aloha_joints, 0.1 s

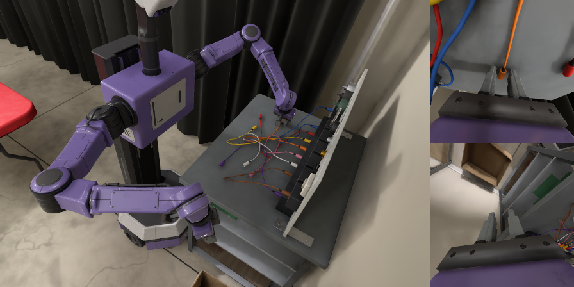R joints 105 67 82 101 -51 -94 16, 543 -296 932, 20 21 -96, -72 70 0, 27. L joints 138 60 20 105 -72 -87 149, 474 472 817, 2 42 -91, -100 5 0, 27. Torso joints 650. Base. Camera 700 -607 1674, -34 61 -72, 82 56 8
[2.413, 1.056, 0.355, 1.840, -1.255, -1.525, 2.606, 0.29, 1.839, 1.166, 1.432, 1.757, -0.895, -1.633, 0.276, 0.29, 0.650, 0.000, 0.000, 0.000]

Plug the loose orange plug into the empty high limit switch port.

[2.412, 1.055, 0.356, 1.840, -1.255, -1.525, 2.606, 0.00, 1.839, 1.166, 1.432, 1.757, -0.895, -1.633, 0.276, 0.29, 0.650, 0.000, 0.000, 0.000]
